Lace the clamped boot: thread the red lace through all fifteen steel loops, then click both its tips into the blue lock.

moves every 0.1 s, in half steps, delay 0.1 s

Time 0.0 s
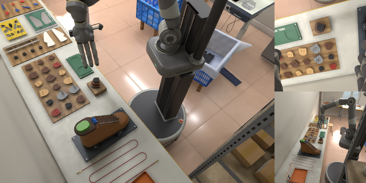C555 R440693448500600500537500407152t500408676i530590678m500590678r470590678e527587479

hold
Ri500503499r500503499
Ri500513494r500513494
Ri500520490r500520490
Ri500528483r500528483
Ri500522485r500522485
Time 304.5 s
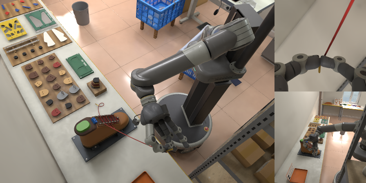C555 R534669306531523408572557539000t500489658i530606672m500508661r470600674e598617402

R534450461492506481500
R531462467496502491500e524492503
R525470476e522498500
R514486488
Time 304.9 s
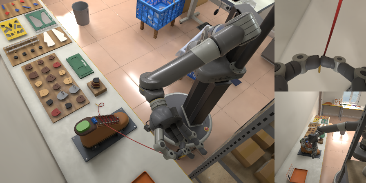C555 R541659298530515406581549534000t500489658i530606672m500508661r470600674e602613405

R503496498498500501500
hold
hold
hold
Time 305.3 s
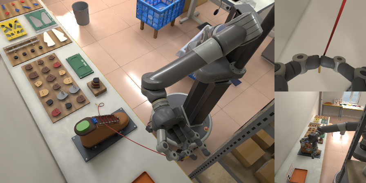C555 R543657297530514406580549533000t500489658i530606672m500508661r470600674e604613405

hold
R492522517503510486500
R487548535507520471500m500494496
R483566550509526458500r500501500
R478578558512532449500i500506496r500502499e507488510
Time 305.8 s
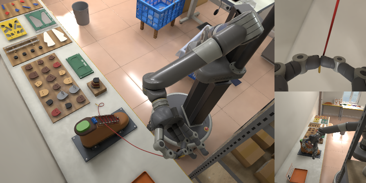C555 R541661299526514405586542530000t500489658i530606672m500508661r470600674e605612406

R474592565515536442500r500502499e507490507
R472598571515540440500i500506496r500502499e503490508
R471600572517542439500r500502499e497492509
R471600572517540439500r500502499e493496507
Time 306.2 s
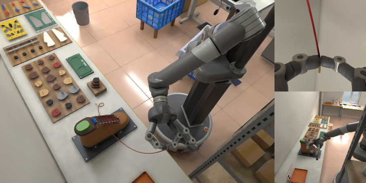C555 R535682314504517402600496504000t500489658i530611669m500508661r470602673e605609408

R470600570516540437500e489500502
R467598570516542437500i500501499e486502500
R460592567514542438500r500501499e480504499
R454584564513544439500e473506499
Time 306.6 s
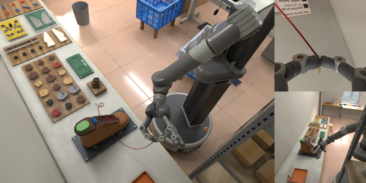C555 R528704330485531406583452471000t500489658i530612667m500508661r470604672e602609409

R439570557509546441500e468506502
R429556549505548442500i500504497e464506504
R415540542501552444500r500501500e461506506
R403526535499554448500e461504509
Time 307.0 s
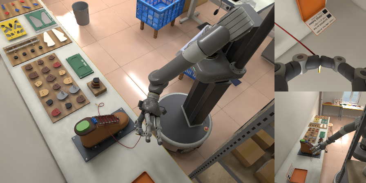C555 R514721343472547416538425446000t500489658i530609669m500508661r470604671e595611409

R399512528495556453500e462504511
R393500523493556457500e463504513
R394494517492552462500e461506514
R398494519492548467500e458508516
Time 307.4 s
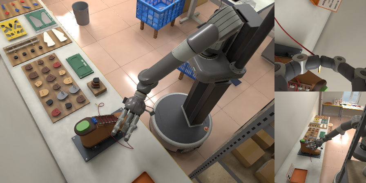C555 R492725349459557429484419444000t500489658i530610669m500508661r470605671e585612411

R413500528495536474500e457508514
R433506540498520487500
R449512543499508496500
R462516540
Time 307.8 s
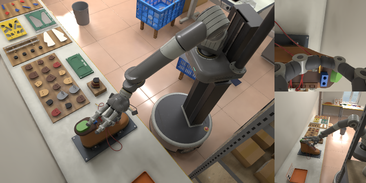C555 R472725356453564439454423455000t500489658i530610669m500508661r470605671e575614414

R472518530
R480518520
R489510509
R498502504
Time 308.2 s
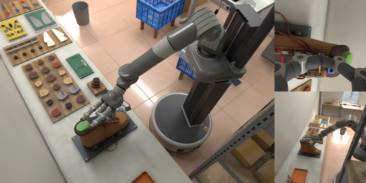C555 R465729363453564439454423456000t500489658i530610669m500508661r470605671e569618415

R501500502
hold
hold
hold
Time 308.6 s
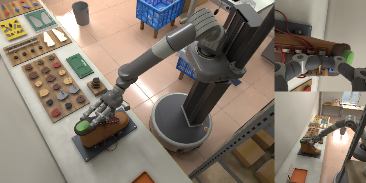C555 R465730363453564439454423456000t500489658i530610669m500508661r470605671e569618415

hold
R494500502497500499500
R489502505494502502500
R488502510493502500500
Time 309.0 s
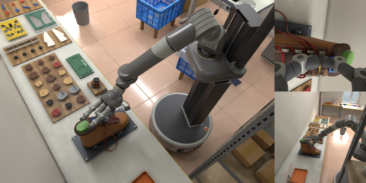C555 R464730363453563439454423456000t500489658i530610669m500508661r470605671e568618416

R489500512489500498500
R489500512485500495500e477510513
R489500512481504493500
R491498508478510493500
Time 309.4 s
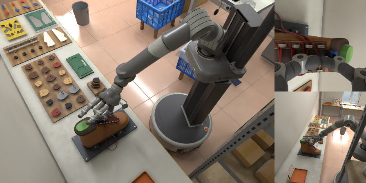C555 R461730365453559434452420463000t500489658i530610669m500508661r470605671e564620417

R490498507477514491500m500495497
R493498504478516488500
R495498503478516488500
R497498502486510493500
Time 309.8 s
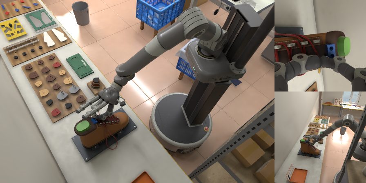C555 R460729367451552430445419479000t500489658i530611669m500508661r470605671e560620421

hold
Rt500502499
Ri500504497r500502498
Ri500505496m500496498r500503498
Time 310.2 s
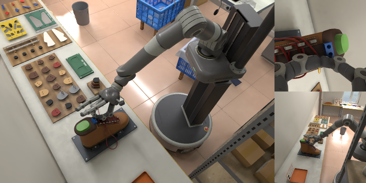C555 R459729367449548429440421489000t500489658i530611669m500508661r470605671e559621422

Rt500500499i500505496m500498498r500507495
Rt500497500i500505496m500503499r500512492
Rt500495500i500513490m500506499r500516488
Rm500506500
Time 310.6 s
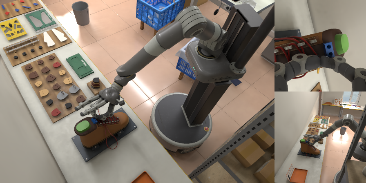C555 R459729367449548429440420489000t500488658i530611668m500509660r470612667e559621422

hold
Rt500498500i500505496
Ri500504496
Ri500502498
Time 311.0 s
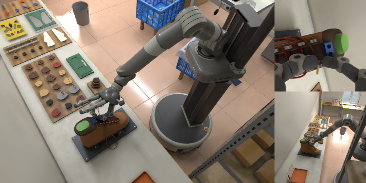C555 R459729367449548429440420489007t500484658i530622660m500514660r470624658e559621422

hold
R501498502501500502500i500501499
R506490506506496506500
R514480510513490513500
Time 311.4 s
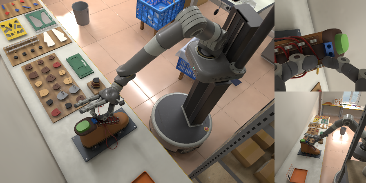C555 R459729367449548429440420489008t500483658i530624657m500514660r470624657e559621422

R514478510526478526500e531484485
R513484508540468538500
R507490507548458547500
R503494508551452552500
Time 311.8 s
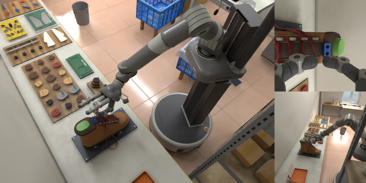C555 R462725369450551430456416470008t500483658i530625657m500514660r470624657e565618419

R498496508554450553500e528516462
R499498506554448553500
R498500504553448551500
R496500508553448551500e526526456
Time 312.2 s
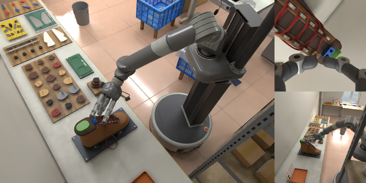C555 R462724371454560435515433428008t500483658i530625657m500514660r470624657e571620412

R497502509553446551500e525532455
R498502504552444550500e523532459
R496502505551442548500
R496500508550440546500
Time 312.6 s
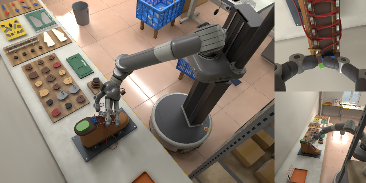C555 R462725373455567441566480427008t500483658i530625657m500514660r470624657e576626403

R495502511550438544500e513538470
R496502508550436544500e514544467
R496504505550436544500
R495504503549436542500
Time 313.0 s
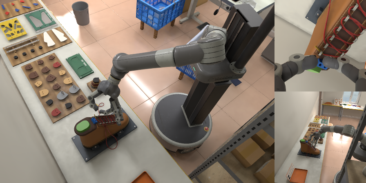C555 R461725375458574447591529469008t500483658i530625657m500514660r470624657e579635396

R494506502547438539500
R490510499542444535500
R491510497533452528500e503546479
R492510496525464520500e502538484
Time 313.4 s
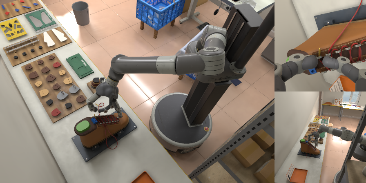C555 R459727375459579454578556527008t500483658i530625657m500514660r470624657e581644390

R496506498514482510500
hold
R500500500500500500500
hold
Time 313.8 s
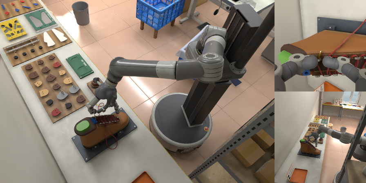C555 R458728374459580457566559547008t500483658i530625657m500514660r470624657e581649388

hold
R494508499497502499500
R489516495496504498500
R488516493
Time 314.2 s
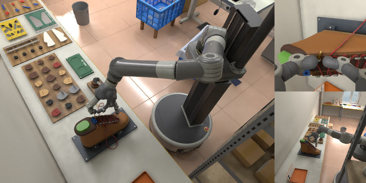C555 R458729374459580457567559546008t500483658i530625657m500514660r470624657e581649388

R491512494498502501500
R495508496498502501500
R496506498
R496504498
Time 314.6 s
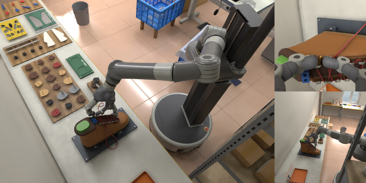C555 R456732373458580456568559544008t500483658i530625657m500514660r470624657e579651388

hold
hold
Rt500504501m500495500
hold
Rt500504501m500495500
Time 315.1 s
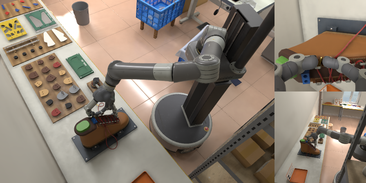C555 R455732373458580456568559543007t500484657i530625657m500514660r470624657e578652389

Rt500504500m500495499
Rt500504500
Rt500499500m500498499
Rt500501499i500495505m500496498r500496504
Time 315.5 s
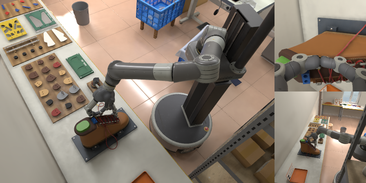C555 R455732373458579456568560543000t500488658i530625657m500509660r470624657e578652389

Ri500493506r500493506
R498502501502500499500i500493506r500493506
R494498506504500495500i500492506r500492506
R492496513506498494500i500492506r500492506
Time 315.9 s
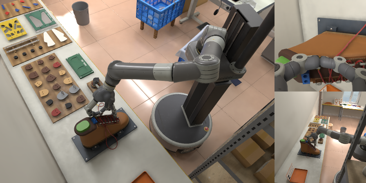C555 R455732373459580456568559544000t500488657i530619662m500508660r470618662e578652389

R487494520509498496500i500493505r500492505
R487492523514500500500t500502499i500494504r500494504
R485494524517500503500r500495503
R483496521515498505500i500496502r500496502
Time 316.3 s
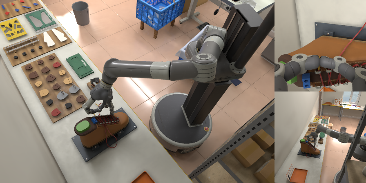C555 R453731377461584462569554548000t500488658i530611668m500508660r470609668e576652390

R488498515509500503500
Ri500497502
hold
hold
